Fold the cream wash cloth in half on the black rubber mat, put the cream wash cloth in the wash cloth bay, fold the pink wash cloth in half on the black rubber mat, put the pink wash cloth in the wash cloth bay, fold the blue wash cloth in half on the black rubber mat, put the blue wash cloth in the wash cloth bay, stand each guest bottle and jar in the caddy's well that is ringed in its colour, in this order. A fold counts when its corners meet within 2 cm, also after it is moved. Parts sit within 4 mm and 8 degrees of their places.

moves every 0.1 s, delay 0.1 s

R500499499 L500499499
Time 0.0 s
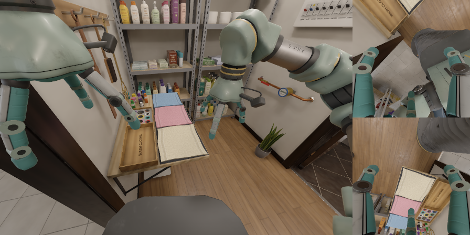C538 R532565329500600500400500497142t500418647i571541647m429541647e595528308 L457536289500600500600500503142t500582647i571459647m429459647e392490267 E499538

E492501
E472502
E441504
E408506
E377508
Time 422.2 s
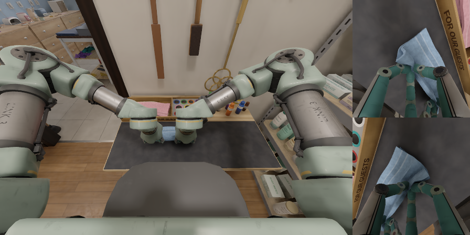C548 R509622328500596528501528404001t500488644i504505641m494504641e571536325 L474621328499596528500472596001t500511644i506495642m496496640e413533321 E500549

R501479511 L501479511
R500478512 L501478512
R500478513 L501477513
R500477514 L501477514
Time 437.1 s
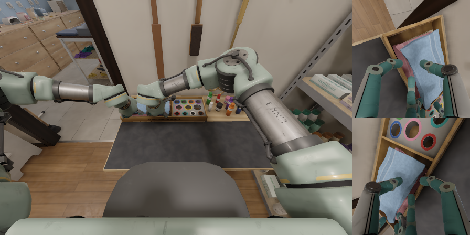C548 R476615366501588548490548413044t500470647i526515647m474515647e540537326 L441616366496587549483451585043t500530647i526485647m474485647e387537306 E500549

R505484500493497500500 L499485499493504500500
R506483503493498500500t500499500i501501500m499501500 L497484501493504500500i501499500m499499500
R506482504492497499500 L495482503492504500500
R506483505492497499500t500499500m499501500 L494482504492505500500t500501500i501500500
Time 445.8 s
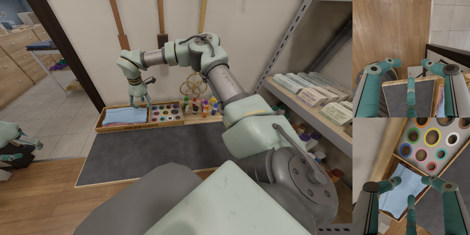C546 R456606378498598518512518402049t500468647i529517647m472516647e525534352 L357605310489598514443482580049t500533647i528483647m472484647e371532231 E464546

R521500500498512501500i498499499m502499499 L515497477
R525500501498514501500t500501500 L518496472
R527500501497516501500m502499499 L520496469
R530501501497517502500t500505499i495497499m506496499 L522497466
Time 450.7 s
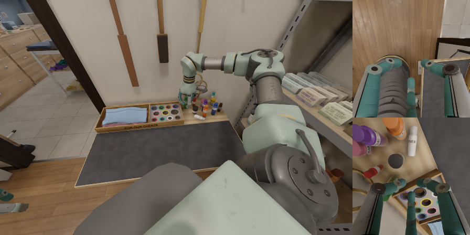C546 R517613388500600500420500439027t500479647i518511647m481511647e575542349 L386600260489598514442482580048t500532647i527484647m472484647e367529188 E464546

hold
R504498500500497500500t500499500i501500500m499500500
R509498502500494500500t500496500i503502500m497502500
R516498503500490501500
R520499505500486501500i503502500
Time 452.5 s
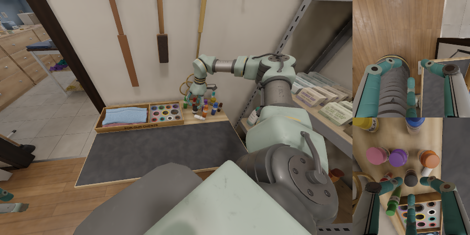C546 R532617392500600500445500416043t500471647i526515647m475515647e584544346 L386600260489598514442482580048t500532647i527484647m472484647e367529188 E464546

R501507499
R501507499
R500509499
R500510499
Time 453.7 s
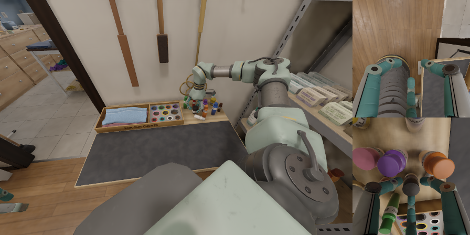C546 R532625392500600500445500416043t500471647i526515647m475515647e583547346 L386600260489598514442482580048t500532647i527484647m472484647e367529188 E464546

Rt500506500m505497500
Rt500506500i496497500
Rt500506500i495497500m505497500
Rt500501500i499500500m505497500
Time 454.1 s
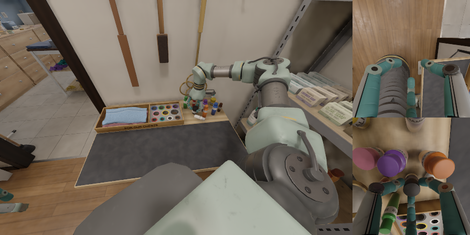C546 R532625392500600500445500416033t500476648i522513647m479512647e583547346 L386600260489598514442482580048t500532647i527484647m472484647e367529188 E464546

Rt500504498i496498498m504498498
Rt500507497i492495496m508495496
Rt500509496i489494495m510494495
Rt500507497i492495496m508495496
Ri492495497
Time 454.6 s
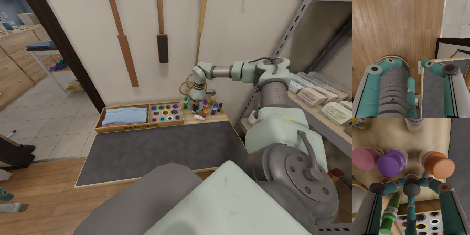C546 R532625392500600500445500416031t500477647i522513646m480512647e583547346 L386600260489598514442482580048t500532647i527484647m472484647e367529188 E464546

hold
hold
R500494499i491495496m508495496
R500489499
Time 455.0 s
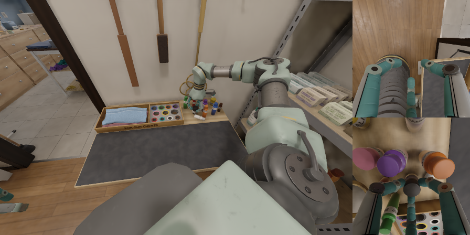C546 R532625392500600500445500416031t500477646i522513646m480512646e583547346 L386600260489598514442482580048t500532647i527484647m472484647e367529188 E464546

R500483499t500507497m509495496
R500480498i491494496
R498476498t500508497i490494496
R495475498
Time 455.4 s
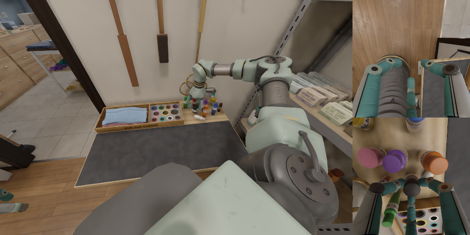C546 R532621392500600501445500416031t500477646i522512646m480512646e583545346 L386600260489598514442482580048t500532647i527484647m472484647e367529188 E464546

R487477497m509494496
R479482496m510494496
R472488495i489494496
R468493495t500509497
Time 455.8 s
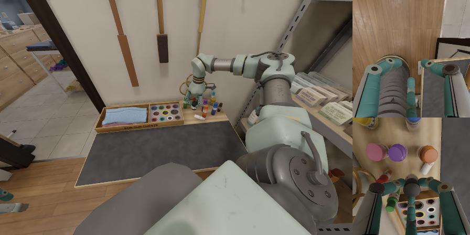C546 R528614392500600500445500416031t500477646i522512646m480512646e580542347 L386600260489598514442482580048t500532647i527484647m472484647e366529188 E464546

R466496494
R465498494
R465498494
R466499494
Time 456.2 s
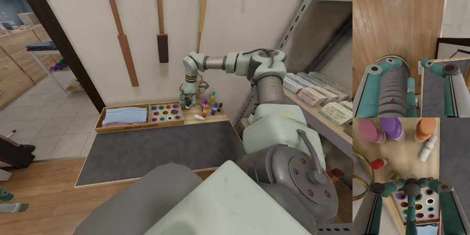C546 R517613390500600500445500416031t500478646i521513646m480512646e573541350 L386600260489598514442482580048t500532647i527484647m472484647e367529188 E464546

R466498495
R467498495
R469499495e471496507
R472501495e471498507
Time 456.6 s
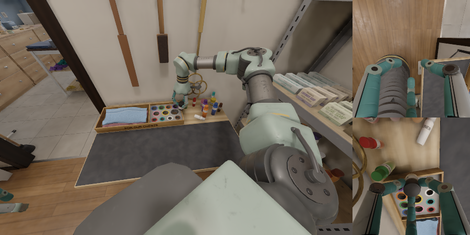C546 R506613389500600500445500416031t500478647i521513646m480512646e565541352 L386600260489598514442482580048t500532647i527484647m472484647e367529188 E464546

R477505496
R482508497
R489512497
R495511498
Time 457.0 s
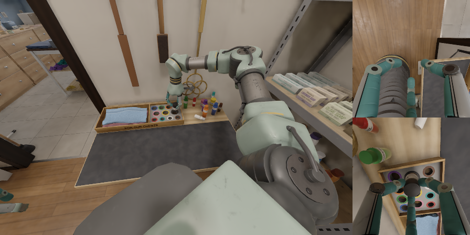C546 R497612382500600500446500416031t500478647i521513646m480512646e557538349 L385597254489598514442482579048t500532647i527484647m472484647e366526181 E464546

R499508499
R500504499
hold
hold
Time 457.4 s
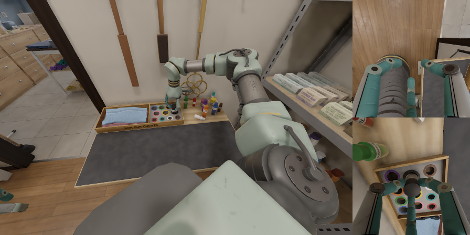C546 R499620389500600500445500417031t500478647i521513646m480512646e559544354 L387602262489598514443482580048t500532647i527484647m472484647e367531189 E464546

hold
R502499499
R502499500
hold
R502500500
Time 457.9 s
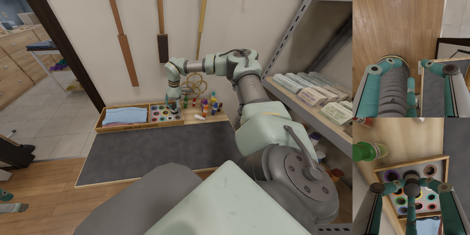C546 R499620389500600500445500416031t500478647i521513646m480512646e559545354 L387602262489598514443482580048t500532647i527484647m472484647e367531189 E464546

R501501499
R501502499i489493495m511493495
R501503499
R501503499
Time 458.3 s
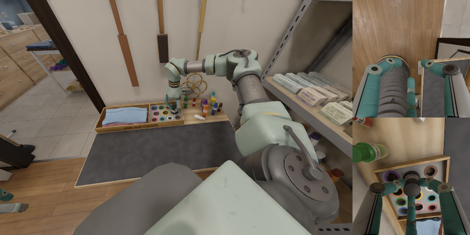C546 R499621389500600500445500416031t500478647i522512646m480512646e559545355 L387602262489598514443482580048t500532647i527484647m472484647e367531189 E464546

hold
R500501499
hold
R500499499
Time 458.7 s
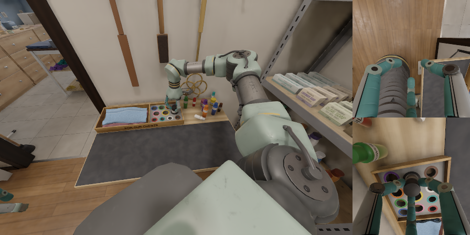C546 R499622389500600500445500416031t500478647i522512646m480512646e559546355 L387602262489598514443482580048t500532647i527484647m472484647e367531189 E464546

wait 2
R501500499
R501501499
R501503499
R501504499
R501504499
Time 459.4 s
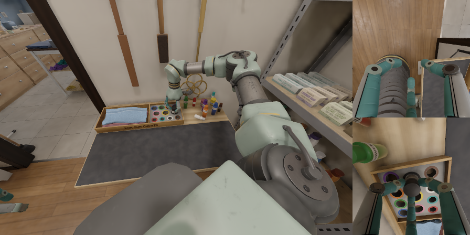C546 R496618382500600500446500416031t500478647i522512646m480512646e556541349 L385597254489598514442482579048t500532647i527484647m472484647e366526181 E464546

R500504499
R500503499
R500503499
R501502499
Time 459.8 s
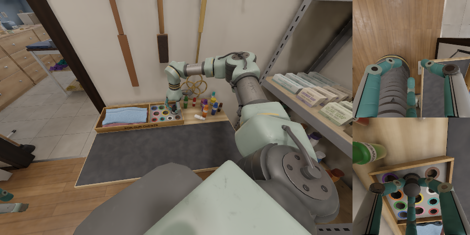C546 R499625389500600500445500416031t500478647i522512646m480512646e559547355 L387602262489598514443482580048t500532647i527484647m472484647e367531189 E464546

R501502499
hold
R501501499
hold
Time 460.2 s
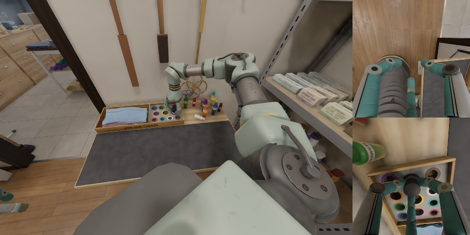C546 R499626389500600500445500416031t500478647i521512646m480512646e559548355 L387602262489598514443482580048t500532647i527484647m472484647e367531189 E464546

Rt500506498i491495497m508495497
Rt500502499i497498499m503498499
Rt500499500i501500500m499500500
Rt500498500i502501500m498501500
Rt500497500i503502500m497502500
Rt500496500i504502500m496502500
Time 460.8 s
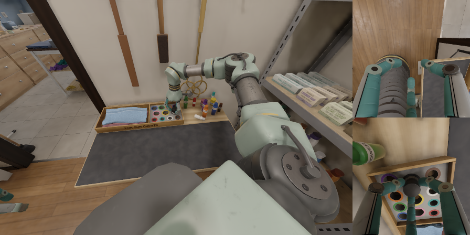C546 R496621382500600500446500416035t500475647i523513646m478513647e556543349 L385597254489598514442482579048t500532647i527484647m472484647e366526181 E464546

Rt500495500i504502500m496503500
Ri501501500m497502500
hold
hold
hold
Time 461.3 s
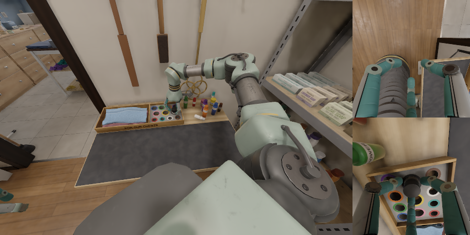C546 R496621382500600500446500416044t500470647i526515646m474515647e556543349 L385597254489598514442482579048t500532647i527484647m472484647e366526181 E464546

hold
R500494500
R500489499
R500483499
R501480499
R504477499
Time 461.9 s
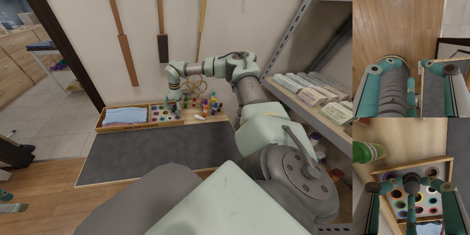C546 R499622389500600500445500417044t500470647i526515646m474515647e559546355 L387602262489598514443482580048t500532647i527484647m472484647e367531189 E464546

R506475500500501500500
R512475500500502500500
R517475501500504500500
R523478501500506500500
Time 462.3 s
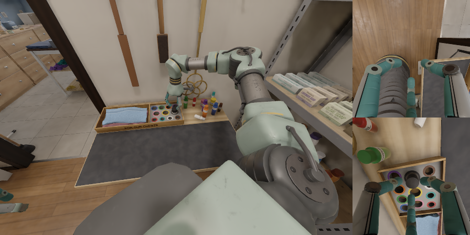C546 R499610383500600500445500417044t500470647i526515646m474515647e560537348 L385597254489598514442482579048t500532647i527484647m472484647e366526181 E464546

R528480502500507500500
R532484502499509500500
R535486503499510500500
R537489503500511500500
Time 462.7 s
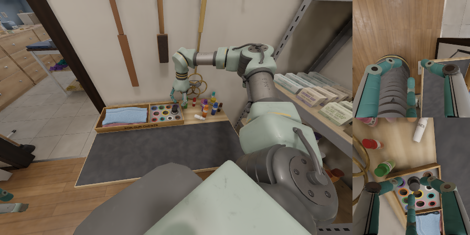C546 R508605384499600500437500422044t500470647i526515646m474515647e567535346 L385597254489598514442482579048t500532647i527484647m472484647e366526181 E464546

R539491504500511500500
R542493504500512499500
R543494505500513499500
R543496506500514500500
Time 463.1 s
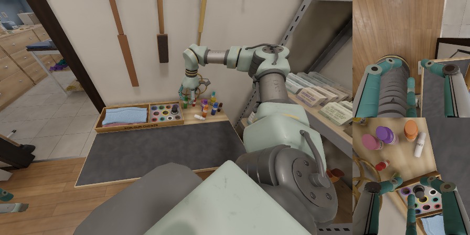C546 R520603385500600500428500431044t500470647i526515646m474515647e576536342 L385597254489598514442482579048t500532647i527484647m472484647e366526181 E464546

R543497507500515500500
R544498508500516500500
R545499509500517500500
R545499510500518500500
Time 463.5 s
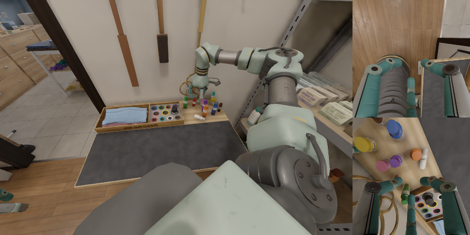C546 R534602388499600500417499444044t500470647i526515646m474515647e585537339 L385597254489598514442482579048t500532647i527484647m472484647e366526181 E464546

R544499511500518500500
R542498512500519499500
R539498513500520499500
R536498515500520499500e504499497
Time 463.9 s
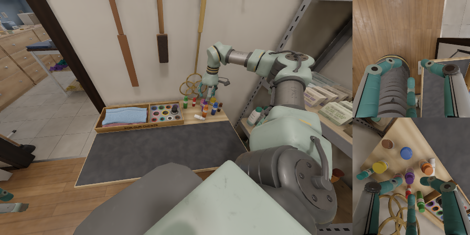C546 R547602392500600500408500462044t500470647i526515646m474515647e590539336 L385597254489598514442482579048t500532647i527484647m472484647e366526181 E464546

R532499515500520500500
R528499516500520500500
R524498516501520500500
R520498516501519500500
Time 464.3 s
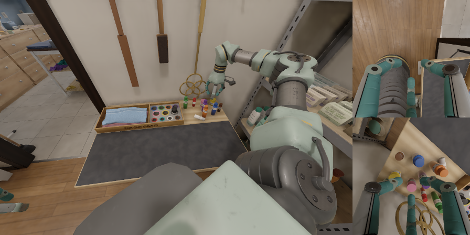C546 R559606403500600500401499484044t500470647i526515646m474515647e592542340 L386600260489598514442482580048t500532647i527484647m472484647e366529188 E464546

R516498516501518500500
R513499516500517500500
R510500516500517499500
R507502515500516499500
